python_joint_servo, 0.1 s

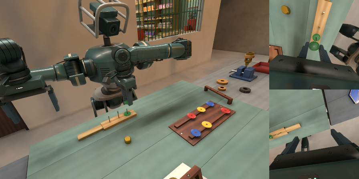R joints 121 75 -91 111 -71 113 -140, 358 -360 166, 1 0 -100, 0 -100 0, 110. L joints 103 10 -84 103 -76 96 11, 349 -31 92, 0 1 -100, -99 -12 -1, 35. Torso joints 261. Base. Camera 833 -189 415, -82 33 -47, 42 90 -10
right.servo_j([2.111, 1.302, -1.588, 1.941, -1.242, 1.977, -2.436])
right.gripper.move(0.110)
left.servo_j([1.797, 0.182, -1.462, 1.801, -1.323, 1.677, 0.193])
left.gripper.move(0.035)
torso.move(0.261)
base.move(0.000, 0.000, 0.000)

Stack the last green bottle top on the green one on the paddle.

left.servo_j([1.784, 0.156, -1.472, 1.804, -1.337, 1.657, 0.218])
left.gripper.move(0.029)
